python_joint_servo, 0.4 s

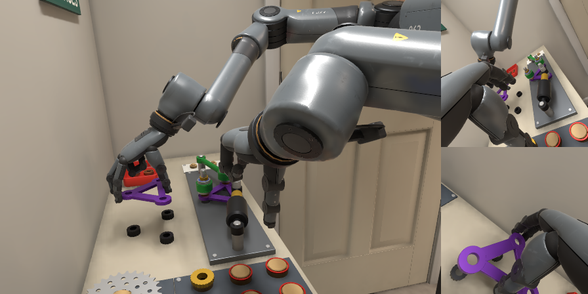R joints 88 43 -103 85 57 -42 75, 708 -65 99, 0 0 -100, 99 13 0, 84, tips 16 -4 124, 28 97 125, 6 96 125, -13 42 57. L joints 31 75 -29 118 117 -50 -43, 517 149 183, 8 -32 -94, -25 91 -33, 96, tips 17 13 122, 29 -106 123, 6 -108 124, -13 -40 67. Torso joints 663. Base. Camera 602 583 395, -10 -95 -31, -99 12 -5
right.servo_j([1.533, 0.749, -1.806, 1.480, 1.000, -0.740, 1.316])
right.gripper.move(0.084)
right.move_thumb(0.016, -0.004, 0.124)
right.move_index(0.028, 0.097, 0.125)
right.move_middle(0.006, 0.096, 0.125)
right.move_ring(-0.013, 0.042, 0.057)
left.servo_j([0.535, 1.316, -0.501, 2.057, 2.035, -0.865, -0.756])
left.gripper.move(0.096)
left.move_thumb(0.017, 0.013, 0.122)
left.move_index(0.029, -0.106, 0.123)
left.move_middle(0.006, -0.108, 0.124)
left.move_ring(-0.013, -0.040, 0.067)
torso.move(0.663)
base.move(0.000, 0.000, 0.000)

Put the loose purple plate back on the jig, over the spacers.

right.servo_j([1.559, 1.044, -1.823, 1.887, 0.863, -0.813, 1.440])
right.gripper.move(0.069)
right.move_thumb(0.017, 0.016, 0.126)
right.move_index(0.027, 0.087, 0.126)
right.move_middle(0.006, 0.085, 0.125)
right.move_ring(-0.013, 0.041, 0.058)
left.servo_j([0.534, 1.319, -0.501, 2.063, 2.033, -0.861, -0.752])
left.move_index(0.029, -0.106, 0.124)
left.move_middle(0.006, -0.107, 0.124)
left.move_ring(-0.013, -0.040, 0.066)
